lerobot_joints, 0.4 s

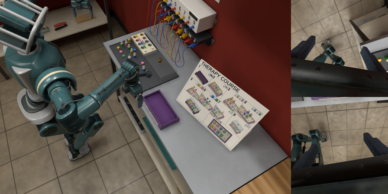R joints 18 118 -8 109 119 -92 13, 321 -452 1048, 0 0 -100, 0 -100 0, 110. L joints 118 63 -111 94 -78 94 -105, 463 367 973, -1 1 -100, 71 -70 -2, 110. Torso joints 320. Base. Camera 11 -976 1937, 33 45 -83, 80 -60 0
{"right_j1.pos": 17.9, "right_j2.pos": 117.6, "right_j3.pos": -7.6, "right_j4.pos": 109.1, "right_j5.pos": 118.7, "right_j6.pos": -92.2, "right_j7.pos": 13.4, "right_grip.pos": 100, "left_j1.pos": 117.5, "left_j2.pos": 62.6, "left_j3.pos": -111.0, "left_j4.pos": 94.2, "left_j5.pos": -77.8, "left_j6.pos": 93.7, "left_j7.pos": -105.0, "left_grip.pos": 100, "t1.pos": 319.8, "forward.pos": 0.0, "left.pos": 0.0, "turn_left.pos": 0.0}

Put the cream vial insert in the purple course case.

{"right_j1.pos": 18.0, "right_j2.pos": 117.5, "right_j3.pos": -7.7, "right_j4.pos": 109.1, "right_j5.pos": 118.7, "right_j6.pos": -92.2, "right_j7.pos": 13.4, "right_grip.pos": 100, "left_j1.pos": 117.5, "left_j2.pos": 62.6, "left_j3.pos": -110.9, "left_j4.pos": 94.2, "left_j5.pos": -77.8, "left_j6.pos": 93.7, "left_j7.pos": -104.9, "left_grip.pos": 100, "t1.pos": 319.8, "forward.pos": 24.9, "left.pos": -70.8, "turn_left.pos": -2.1}
